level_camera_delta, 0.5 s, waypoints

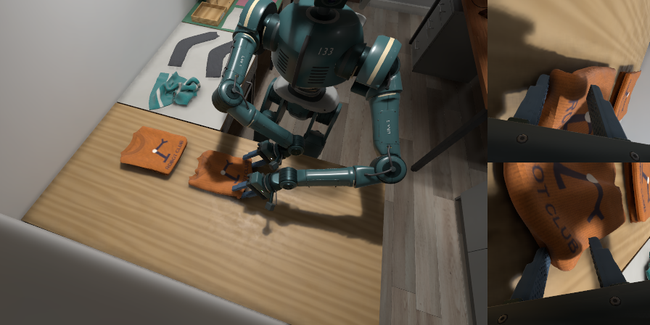R 33 856 501, -79 61 4, -60 -78 19, 47. L -7 859 367, -79 62 3, -60 -78 19, 45. Base. Camera 1673, 1 87 50, 100 -1 0

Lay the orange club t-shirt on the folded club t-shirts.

R503499499499500501471 L503498499501501500475 B500500500
